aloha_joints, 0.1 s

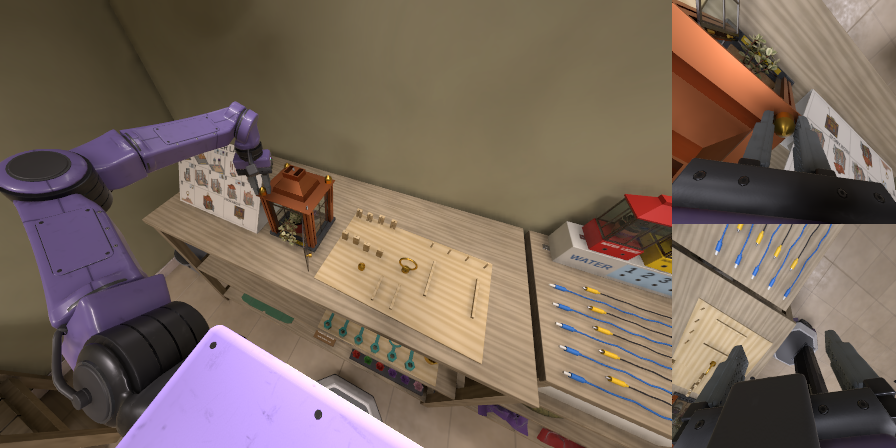R joints 167 17 -22 85 17 -91 48, 462 -479 400, 0 0 -100, -71 -71 0, 94. L joints 140 68 33 89 77 98 -166, 500 477 225, 0 0 -100, -54 84 0, 26. Torso joints 841. Base. Head 26 50. Camera 120 34 693, 58 28 -77, 44 -90 0
[2.440, 1.194, 0.579, 1.548, 1.342, 1.708, -2.904, 0.28, 2.912, 0.292, -0.391, 1.479, 0.292, -1.591, 0.846, 1.00, 0.841, 0.000, 0.000, 0.000, 0.455, 0.873]

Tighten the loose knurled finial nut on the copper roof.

[2.435, 1.202, 0.598, 1.550, 1.325, 1.728, -2.421, 0.41, 2.912, 0.292, -0.391, 1.479, 0.291, -1.591, 0.845, 1.00, 0.841, 0.000, 0.000, 0.000, 0.455, 0.873]
